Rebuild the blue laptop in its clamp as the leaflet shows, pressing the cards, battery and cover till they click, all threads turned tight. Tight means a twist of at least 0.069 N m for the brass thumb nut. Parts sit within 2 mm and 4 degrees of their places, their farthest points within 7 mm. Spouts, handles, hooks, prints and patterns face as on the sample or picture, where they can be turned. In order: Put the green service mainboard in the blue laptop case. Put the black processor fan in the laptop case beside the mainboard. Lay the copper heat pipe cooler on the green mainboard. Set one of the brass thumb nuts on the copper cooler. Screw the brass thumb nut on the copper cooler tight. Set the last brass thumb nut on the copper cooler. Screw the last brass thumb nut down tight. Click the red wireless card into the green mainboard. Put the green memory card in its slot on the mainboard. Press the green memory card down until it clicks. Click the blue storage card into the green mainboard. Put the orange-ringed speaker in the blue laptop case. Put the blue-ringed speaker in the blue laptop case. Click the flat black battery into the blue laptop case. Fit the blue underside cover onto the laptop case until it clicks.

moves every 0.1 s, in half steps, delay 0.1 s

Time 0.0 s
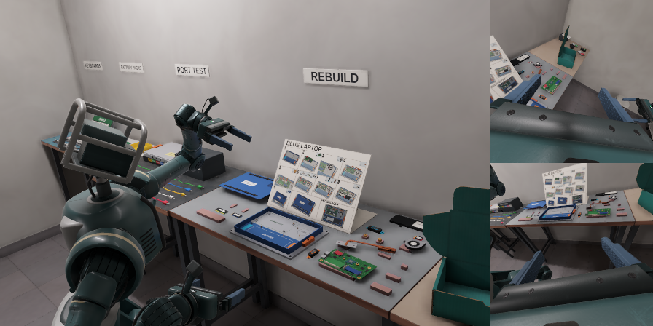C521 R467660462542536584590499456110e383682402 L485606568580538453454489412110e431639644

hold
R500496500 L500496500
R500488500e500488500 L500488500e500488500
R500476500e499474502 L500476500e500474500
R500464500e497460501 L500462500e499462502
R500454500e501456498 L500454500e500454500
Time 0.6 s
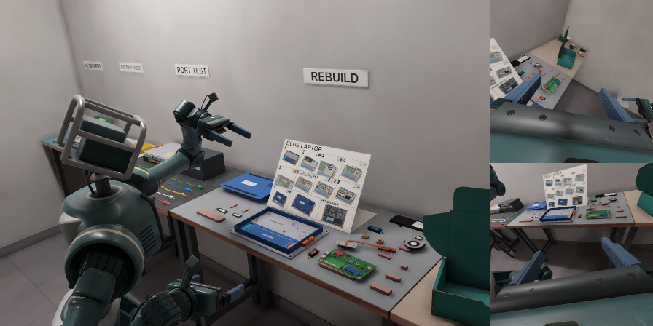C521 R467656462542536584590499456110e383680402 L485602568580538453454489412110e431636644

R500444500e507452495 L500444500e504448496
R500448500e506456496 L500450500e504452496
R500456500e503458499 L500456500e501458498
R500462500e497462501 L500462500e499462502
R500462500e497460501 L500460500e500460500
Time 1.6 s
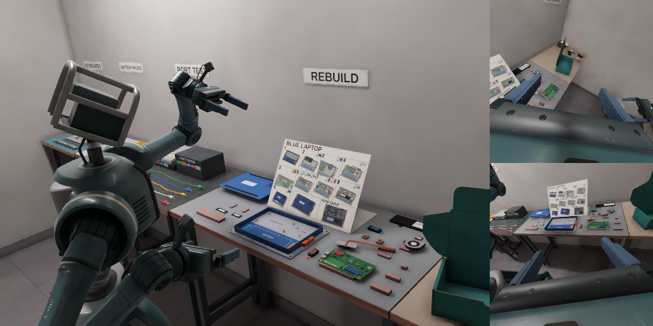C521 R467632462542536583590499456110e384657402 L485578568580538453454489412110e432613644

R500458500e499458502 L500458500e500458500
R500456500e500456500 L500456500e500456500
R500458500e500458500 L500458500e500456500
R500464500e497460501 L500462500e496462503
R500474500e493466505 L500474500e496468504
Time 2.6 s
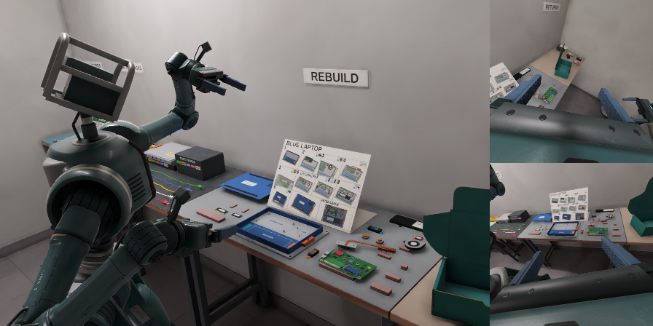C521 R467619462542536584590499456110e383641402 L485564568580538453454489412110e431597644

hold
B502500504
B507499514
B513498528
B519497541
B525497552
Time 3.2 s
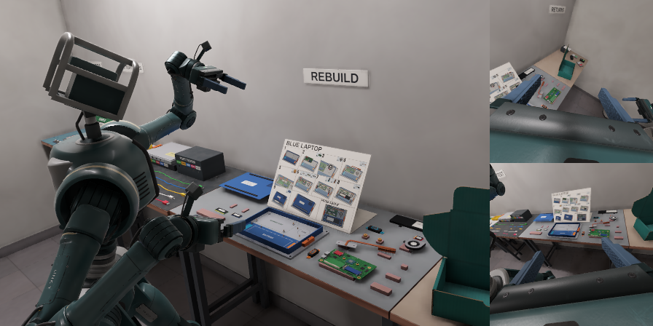C521 R474619467537536586592499461110e390641402 L486564573582538458459489410110e429597646

B530497561
B533497569
B535497574
B537497577
B537496577
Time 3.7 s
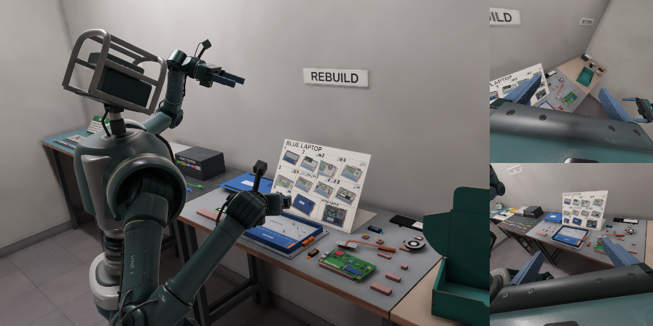C521 R501619493515536592599499484110e434641409 L487564598590538479482489402110e415597655

B535496575
B533497571
B530498563
B526497554
B520497544
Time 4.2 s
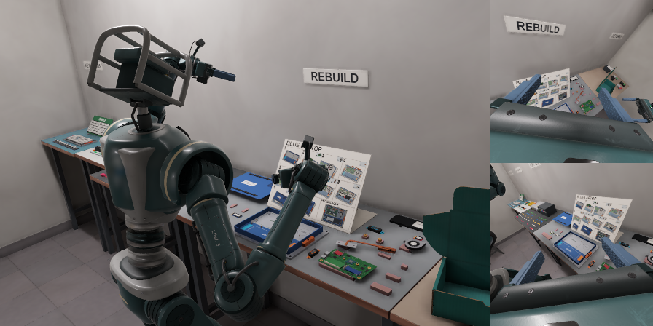C521 R523619527491536593599499510110e480641429 L482564625593538503508489401110e397597661

B514498531
B508499518
hold
hold
hold
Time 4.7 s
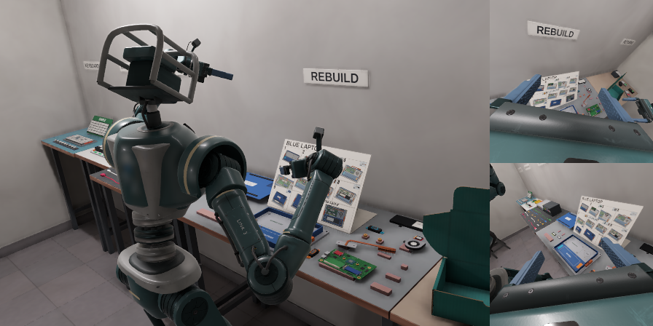C521 R527619538484536592598499518110e496641439 L479564633592538510516489402110e390597662

hold
hold
hold
hold
R506526501495496497460
R516554504489490495460
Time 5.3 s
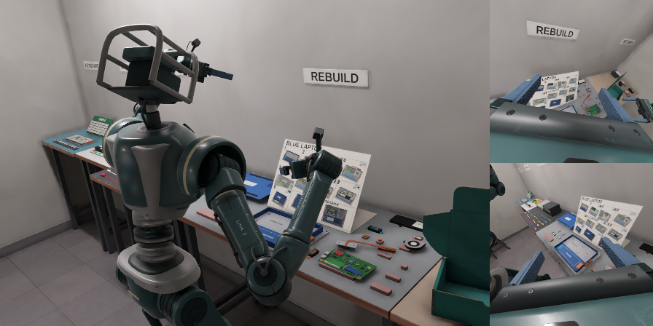C521 R527619538484536592598499518110e496641439 L479564633592538510515489402110e390597662

R526586506484484492460
R532608507480478490460
R532622507478476489460e538470501
R533622505478478489460
R533624505477478488468
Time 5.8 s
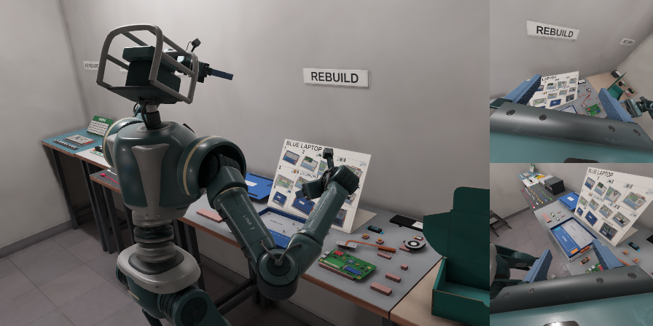C521 R534642539473550582594496534073e502637439 L479564633592538510515489402110e390597662

R535620506477478488500
R533612505478478489500
R531604504480480490500
R530604503480482490500e544514546
R531610504478480489500e529556559
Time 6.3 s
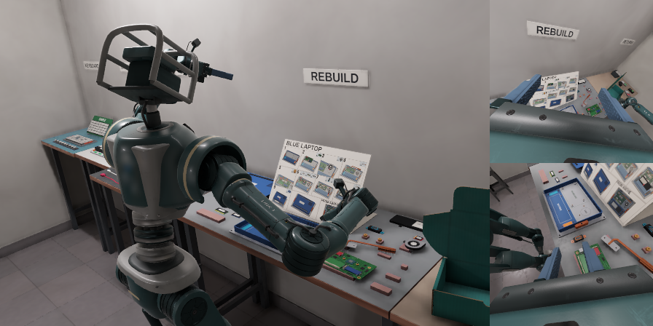C521 R542673540463567564585496553041e518628446 L479564633592538510516489402110e390597662

R529604505480480490500
R524582505484484492500
R516554504489490495500
R506524501496494496500
hold
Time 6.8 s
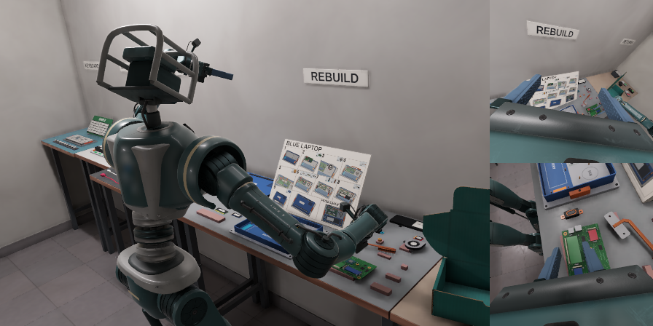C521 R549696541459578547575500566041e523640459 L479564633592538510516489402110e390597662

R500500500
hold
hold
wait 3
R496516498499504502500
R495530497
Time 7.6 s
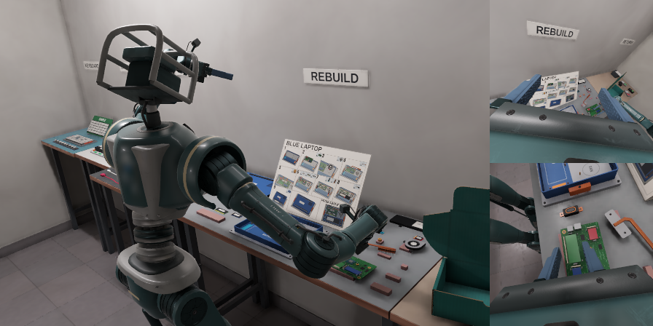C521 R549697541460579546575499567041e523641460 L479564633592538510515489402110e390597662

R496530498
R500522500
R500514500
R500510500
hold
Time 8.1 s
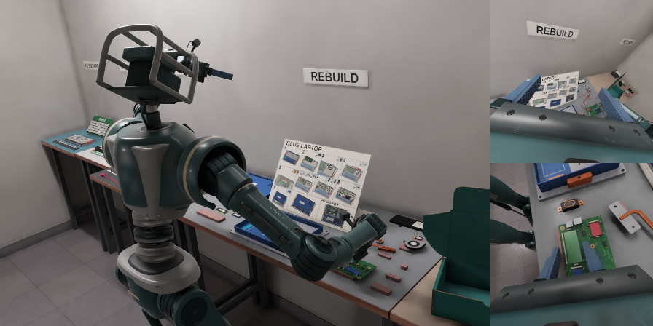C521 R549703541460579547576500565041e522643461 L479564633592538510515489402110e390597662

hold
hold
R500502500
R500504500
hold
hold
R500504500499502502481
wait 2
R498504499498500499500
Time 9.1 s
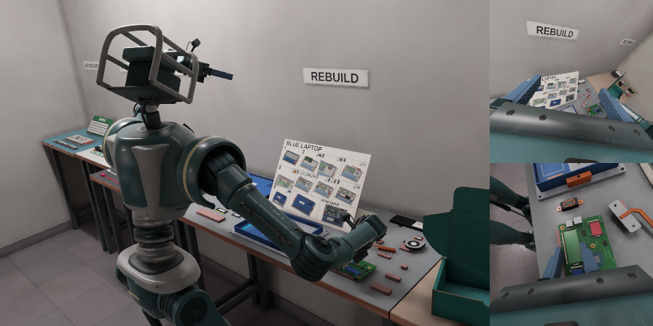C521 R549704541460579547576500565030e522643461 L479564633592538510515489402110e390597662

hold
hold
hold
R498504499500500500490
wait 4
R498478499
R493450505
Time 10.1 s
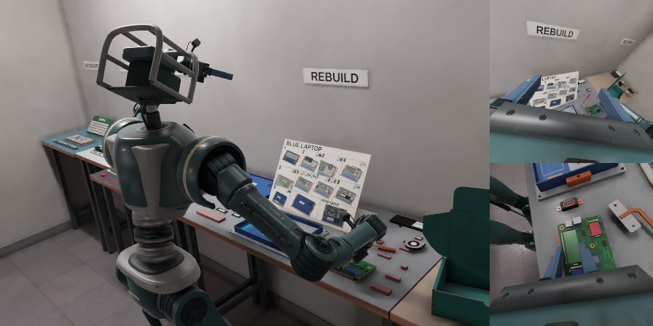C521 R549703541460579547576500565029e522643461 L479564633592538510515489402110e390597662

R480428532500498500500
R460428563
R443452588500498500500
R434482601
R431496608502498501500
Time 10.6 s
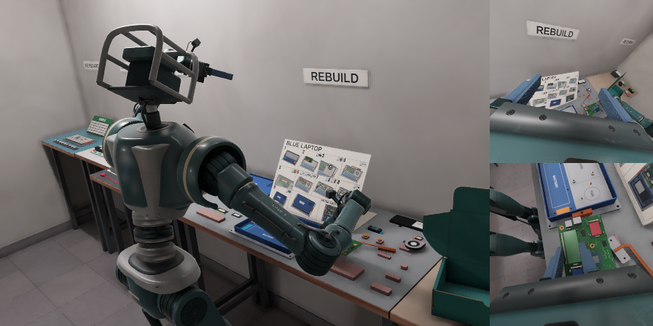C521 R539689555460579546575501566029e525641463 L479564633592538510516489402110e390597662

R431498608e500552580
R431498608503498499500e497550588
R431498608e495542591
R432498607500498500500e492534597
R430498606500498500500e488530601
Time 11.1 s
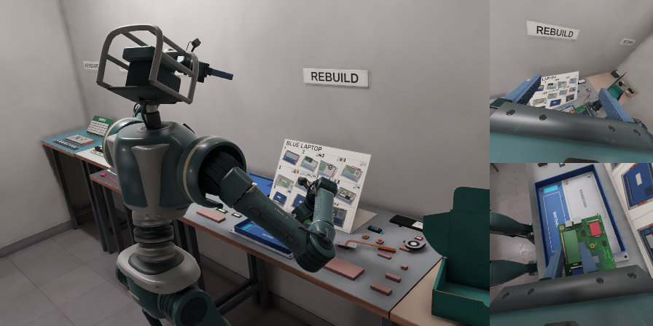C521 R521689584459579546574500567029e525654485 L479564633592538510516489402110e390597662

R432500607
R432500607
R432506605501498498500
R436518598
R457536568
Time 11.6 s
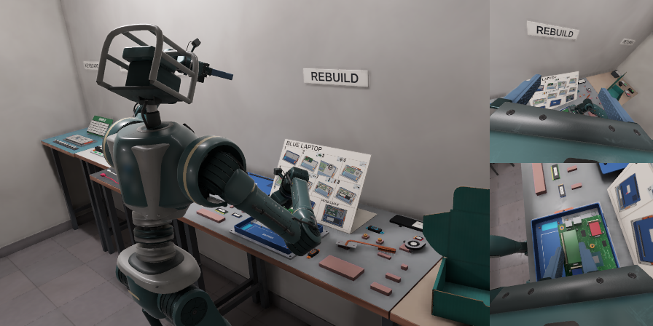C521 R503690613458579544573500568029e521660512 L479564633592538510516489402110e390597662

R481546533502500501500
R496534509
hold
hold
hold
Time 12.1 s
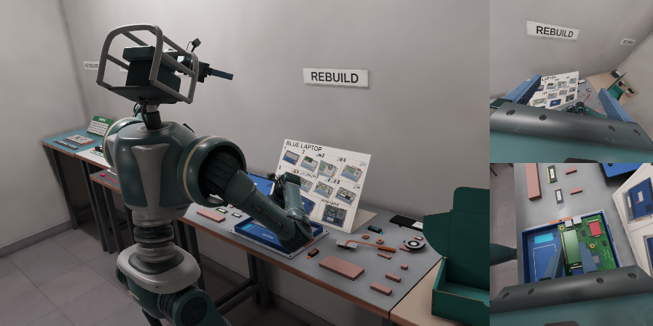C521 R498698620458579545573500569029e516661521 L479564633592538510515489402110e390597662

hold
hold
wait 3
R501512503
R501522503498500499500
R499522502
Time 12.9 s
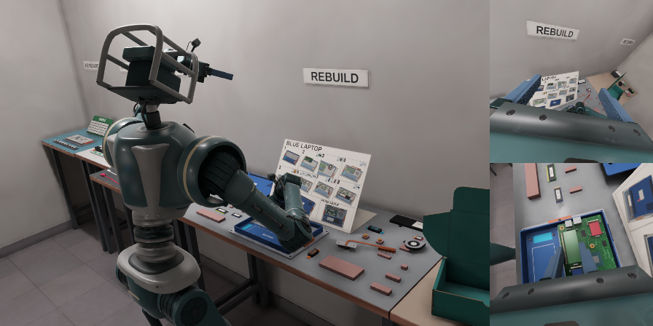C521 R499699620458579545573500569029e516661521 L479564633592538510515489402110e390597662

R502516501
R502512501
R500508500
R500506500
R500506500
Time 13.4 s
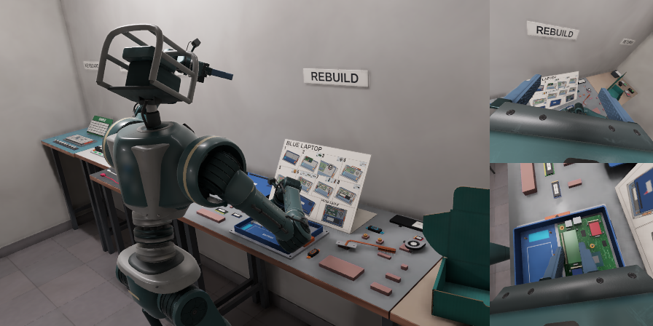C521 R499703620458579544573500569029e515662521 L479564633592538510515489402110e390597662

R500504500
hold
hold
R500504500498500499510
R500504500498500499504
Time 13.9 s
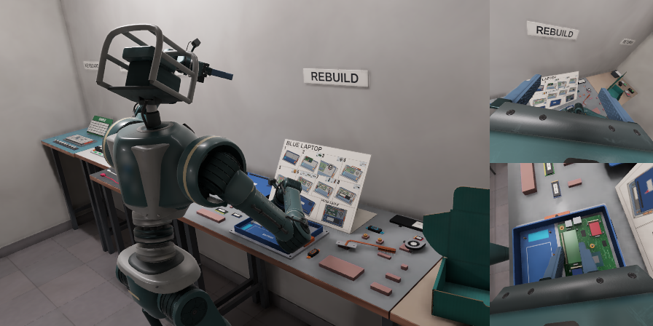C521 R499703620458579545573500569030e515662521 L479564633592538510515489402110e390597662

hold
hold
R500500500
R500494500500500500500
R500482500e498502499
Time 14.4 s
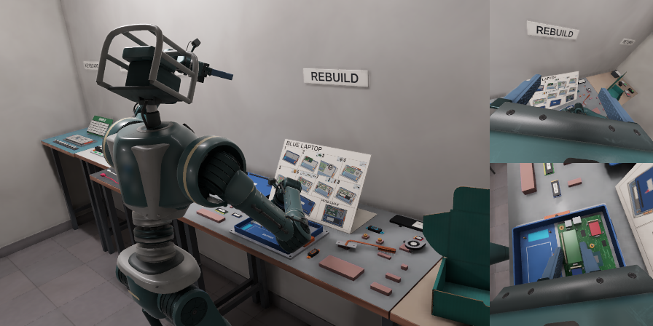C521 R499703620458579544573501569033e515662521 L479564633592538510515489402110e390597662

R500464500
R498466499
R500480500
hold
hold
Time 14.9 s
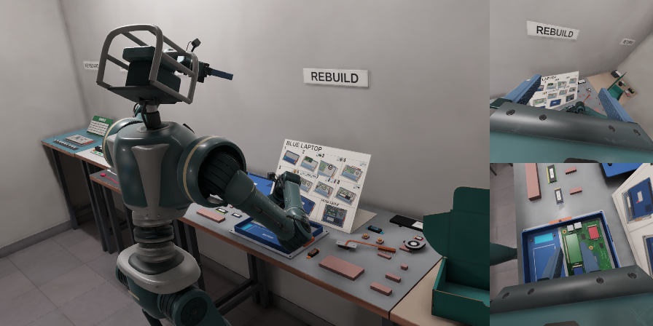C521 R499697620458579544573500568033e516661521 L479564633592538510515489402110e390597662

hold
R505476498500504500534
R520452492500510500500
R560452474502522501500
R597468457502532501500
R620484448501540503500
